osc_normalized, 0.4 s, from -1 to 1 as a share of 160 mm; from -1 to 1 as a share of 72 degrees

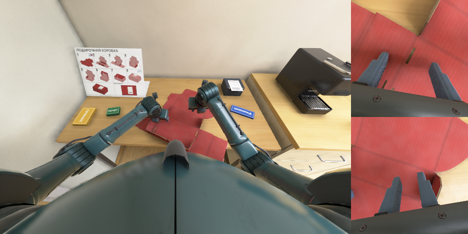R 527 -113 898, 41 3 -91, 5 -100 0, 27. L 519 86 828, 38 -8 -92, -19 -98 1, 69. Base. Head 0 52. Camera 105 0 1372, 62 0 -79, 0 -100 0

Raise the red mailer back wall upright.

[-0.358, 0.119, -0.063, 0.001, 0.087, -0.180, -0.17, 0.008, -0.004, 0.024, 0.000, -0.003, 0.000, -0.74, 0.000, 0.000, 0.000, 0.000, 0.000]
